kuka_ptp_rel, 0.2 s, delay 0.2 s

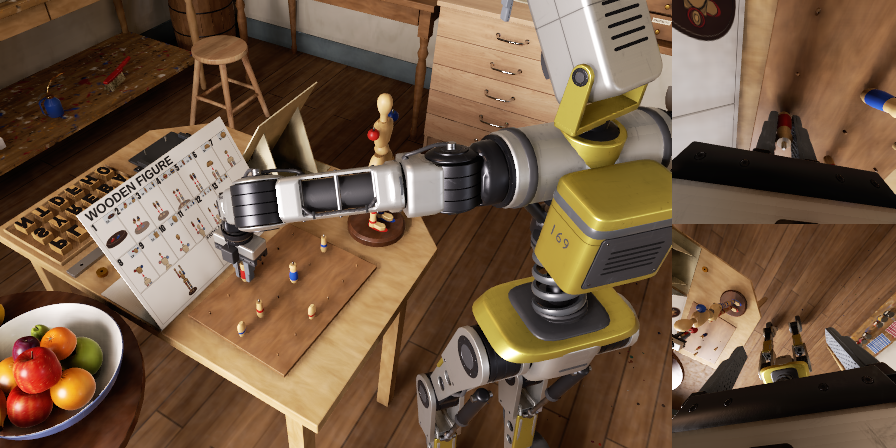R joints 151 18 -121 79 -34 98 -131, 392 -94 546, 0 0 -100, 0 -100 0, 110. L joints 70 82 -110 80 -85 50 -51, 325 548 32, 0 0 -100, -74 -68 0, 18. Torso joints 456. Base. Camera -551 577 983, 70 -20 -68, -27 -96 0

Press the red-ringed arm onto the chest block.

R: PTP_REL {A1 -0.05, A2 -0.04, A3 -0.01, A4 -0.07, A5 -0.01, A6 0.01, A7 -0.03}
L: PTP_REL {A1 3.57, A2 3.51, A3 3.86, A4 7.94, A5 -3.89, A6 7.38, A7 5.36}
L: GRIP(0.2)
